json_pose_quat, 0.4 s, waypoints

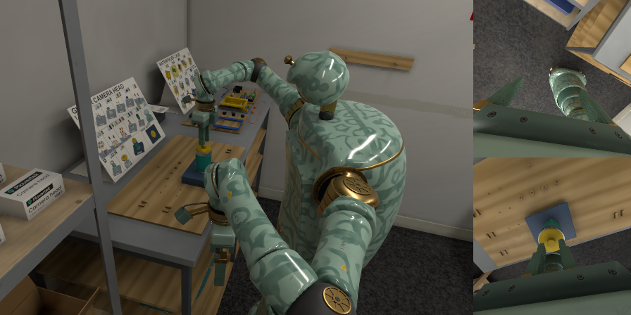R 415 -283 1029, 0 0 -100, -38 -93 0, 27. L 341 271 1021, 0 0 -100, -1 -100 0, 110. Base. Camera 359 801 1586, -5 -87 -50, -100 2 8
{"right": {"position": [0.415, -0.283, 1.029], "rotation": [0.001, -0.982, 0.191, 0.001], "gripper": 0.027}, "left": {"position": [0.341, 0.271, 1.021], "rotation": [0.001, 1.000, -0.004, 0.002], "gripper": 0.110}, "base": [0.000, 0.000, 0.000]}

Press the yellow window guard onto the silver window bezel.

{"right": {"position": [0.375, -0.324, 1.075], "rotation": [0.000, -0.982, 0.191, 0.002], "gripper": 0.054}}
